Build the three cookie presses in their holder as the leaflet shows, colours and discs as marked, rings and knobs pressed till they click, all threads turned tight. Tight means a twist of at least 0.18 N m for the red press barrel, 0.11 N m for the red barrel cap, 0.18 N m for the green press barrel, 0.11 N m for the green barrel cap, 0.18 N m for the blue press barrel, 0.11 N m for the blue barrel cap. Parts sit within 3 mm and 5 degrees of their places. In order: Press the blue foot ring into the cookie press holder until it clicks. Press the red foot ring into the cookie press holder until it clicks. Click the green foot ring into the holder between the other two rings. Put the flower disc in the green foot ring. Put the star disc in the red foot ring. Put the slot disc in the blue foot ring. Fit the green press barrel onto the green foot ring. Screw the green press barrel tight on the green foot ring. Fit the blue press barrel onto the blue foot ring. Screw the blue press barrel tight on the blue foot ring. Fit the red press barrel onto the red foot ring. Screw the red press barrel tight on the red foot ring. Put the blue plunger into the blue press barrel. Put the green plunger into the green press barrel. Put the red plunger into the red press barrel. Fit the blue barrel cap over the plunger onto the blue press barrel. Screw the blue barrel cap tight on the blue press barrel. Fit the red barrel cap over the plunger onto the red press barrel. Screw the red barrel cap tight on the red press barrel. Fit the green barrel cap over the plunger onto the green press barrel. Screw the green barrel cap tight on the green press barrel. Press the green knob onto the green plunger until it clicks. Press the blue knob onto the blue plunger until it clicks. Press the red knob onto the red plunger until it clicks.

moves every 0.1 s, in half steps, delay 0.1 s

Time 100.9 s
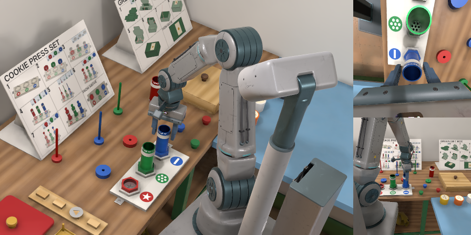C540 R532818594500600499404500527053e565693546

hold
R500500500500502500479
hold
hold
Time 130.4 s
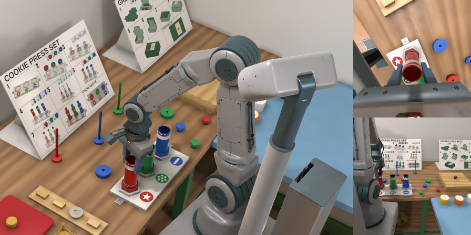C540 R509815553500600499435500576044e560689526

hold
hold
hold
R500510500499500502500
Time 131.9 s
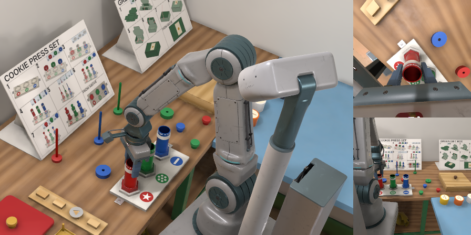C540 R509818553499600500471500596043e558690527

R500504500498600499500
R500504500498600499500
R500504500498600499500
R500504500499600502500
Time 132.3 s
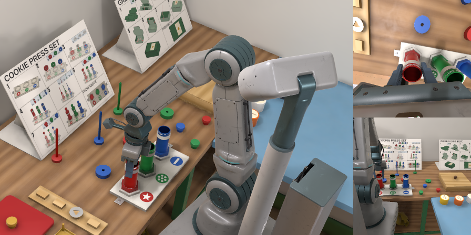C540 R509818553499600500532500595043e557690526

R500504500499600502500
R500504500499600502500
R498506499498600499500
R498506499500600500500
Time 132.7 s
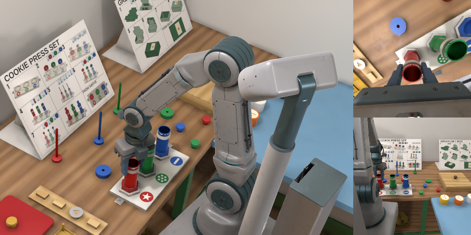C540 R509818553500600501589500545043e556690525

R499504497499600502500
R498504499499600502500
R498504499499598502500
R498504499500598500500
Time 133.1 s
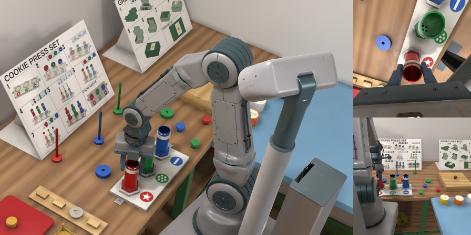C540 R509818553501600501597499477043e555690524

R500504500500600500500
R500504500500600500500
R498504499500600500500
R498504499500598500500
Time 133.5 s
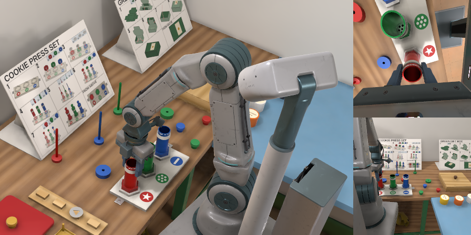C540 R509818553501600500567499426043e554690523

R498504499499586502500
R498504499499570502500
R498504499500544500500
hold
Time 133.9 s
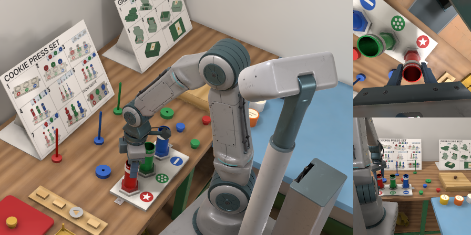C540 R509818553501600499514499401043e554690522

hold
hold
R498504499500500500510
hold
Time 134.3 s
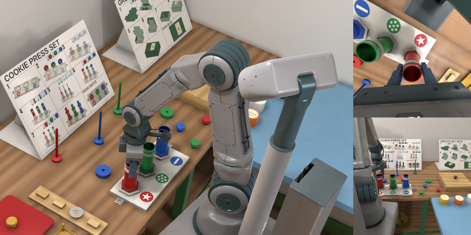C540 R509818553501600499506499400048e553690522

hold
hold
R500498500499496502500
R497498501499482502500
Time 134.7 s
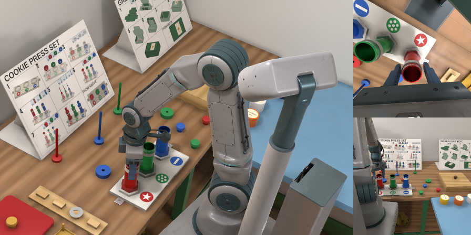C540 R509818553501600499507499400053e553690522

R497496501499460502500
R498496499500430500500
R500498500500410500500
R500500500500402500500
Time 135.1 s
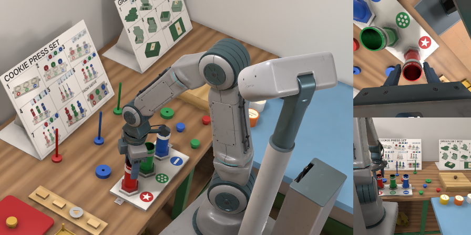C540 R509818553501600499548499412053e554690523

R499500502500402500500
R500500500500402500500
R500500500500400500500
R502500501500398500500
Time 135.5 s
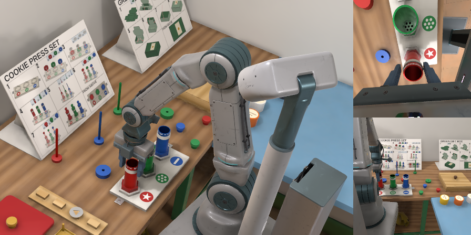C540 R509818553501600500590499456053e554690524

R502500501500398500500
R500500500500398500500
R500500500500400500500
R500500500501402498500
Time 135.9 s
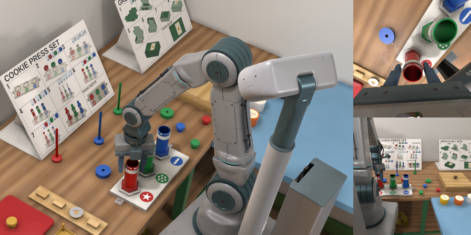C540 R509818553500600500597500526053e555690525

R500500500501402498500
R500500500500400500500
R500500500498400499500
R500500500500400500500
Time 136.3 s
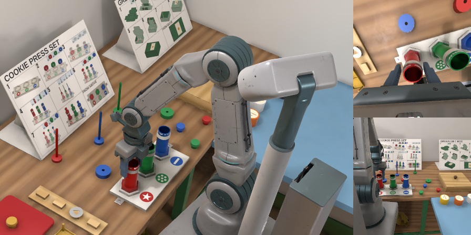C540 R509818553500600500550500587053e556690526

R500500500500402500500
R500500500500402500500
R500500500500400500500
R500500500500398500500
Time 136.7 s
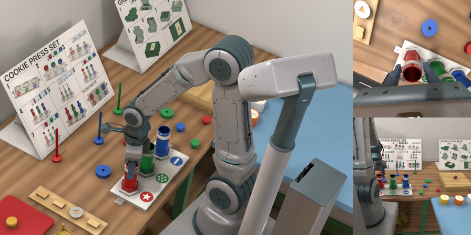C540 R509818553500600500482500598053e557690527

R500500500501398498500
R500500500500398500500
R500500500500400500500
R502500501500402500500
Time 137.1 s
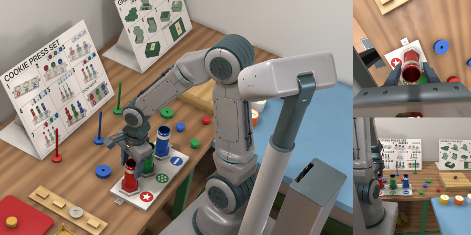C540 R509818553500600500422500562053e557690528

R500500500500402500500
R500500500500400500500
R500500500500400500500
R500500500500402500500
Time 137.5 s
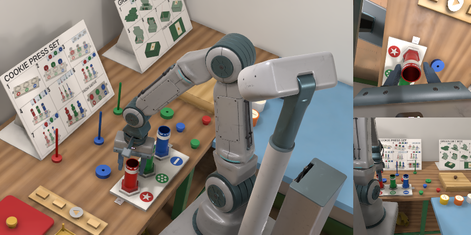C540 R509818553500600500400500506053e558690529

R500500500500414500500
R500500500500448500500
R500500500
R500500500500498500500
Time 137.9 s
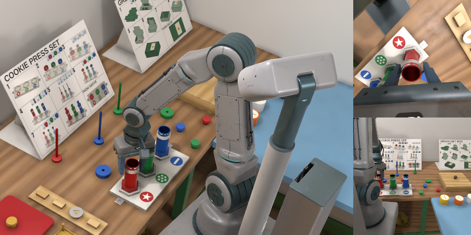C540 R509818553500600500409500458053e559690530

hold
R500500500500500500496
R502500501
hold
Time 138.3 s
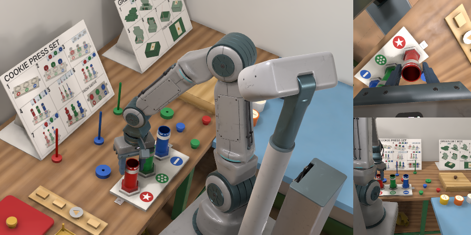C540 R509818553500600500409500458049e559690531

R502502501
R502502501500500500483
R500502500
R500502500
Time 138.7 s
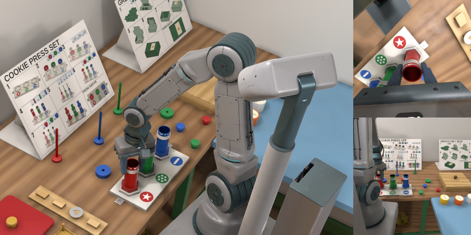C540 R509818553500600500409500458043e559690531

R500504500
hold
R500506500
R500506500500512500500
R500504500500548500500
R500504500500582500500
